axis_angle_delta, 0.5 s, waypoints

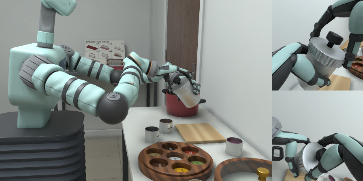R 589 -141 189, 59 13 -80, 80 -27 54, 72, tips 4 -4 104, 21 79 106, 6 81 105. L 617 -145 145, -15 -75 -65, -71 54 -46, 60, tips 9 -4 104, 17 -76 105, 4 -78 105. Base. Camera 305 -1135 411, 11 97 -24, 99 -11 0

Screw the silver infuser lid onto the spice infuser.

right position: 0.1 -0.2 0.0; rotation: 0.08 0.07 -0.99 1.5; gripper: 5.6; thumb: 1.9 3.6 0.1; index: -0.6 -2.2 0.0; middle: -0.2 -1.4 -0.1
left position: 0.1 0.3 0.2; rotation: -0.69 -0.39 0.61 1.6; gripper: 6.4; thumb: 0.0 0.3 0.0; index: 0.0 -0.1 0.0; middle: 0.0 -0.3 0.0
base: 0.0 0.0 0.0
